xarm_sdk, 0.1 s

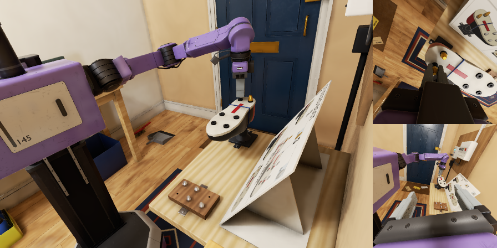R 364 -90 1174, -6 99 -15, 90 12 41, 94. L 415 588 976, -1 0 -100, 53 -85 0, 14. Camera 827 -36 1293, -67 55 -50, 69 71 -14
right.set_servo_cartesian([364.0, -89.6, 1173.5, 110.7, -64.0, 164.5])
right.set_gripper_position(850)
left.set_servo_cartesian([414.6, 587.9, 976.4, -179.8, 0.2, 31.9])
left.set_gripper_position(125)

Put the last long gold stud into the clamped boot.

right.set_servo_cartesian([364.0, -89.8, 1173.5, 110.6, -64.0, 164.6])
left.set_servo_cartesian([414.5, 588.0, 967.5, -179.9, 0.2, 31.9])
left.set_gripper_position(86)
